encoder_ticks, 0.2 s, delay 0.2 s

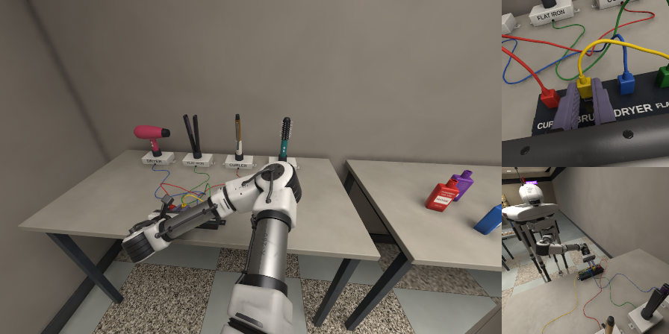R joints 43 104 -108 128 30 -98 -61, 778 13 66, 81 -43 -40, -47 -88 1, 17. Torso joints 520. Base. Camera 251 -35 552, 77 -32 -55, -39 -92 0
2536,3226,815,3502,2387,929,1353,17,520,0,0,2048

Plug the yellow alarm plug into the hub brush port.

2533,3216,801,3494,2378,936,1356,0,520,0,0,2048
